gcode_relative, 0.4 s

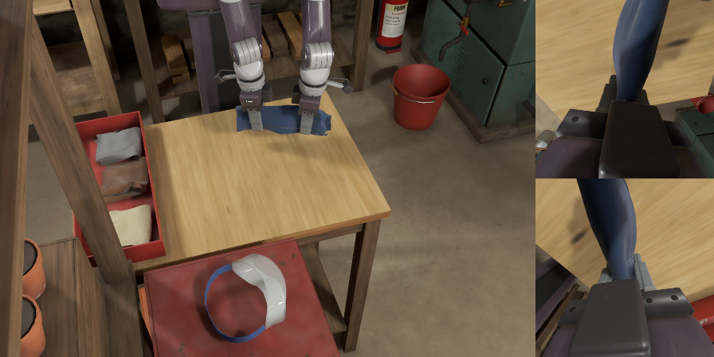R 459 -13 887, 4 9 -99, 92 -39 0, 32. L 508 104 889, -4 -8 -100, -93 38 0, 28. Base. Camera 1555 -219 1874, -66 14 -74, 23 97 -3

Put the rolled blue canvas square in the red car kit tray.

T1 G91 G1 X-1.3 Y18.7 Z11.9 A-0.3 B0.3 C-3.5 S24.3
T2 G91 G1 X6.5 Y16.1 Z12.3 A0.1 B-0.3 C-3.3 S19.8
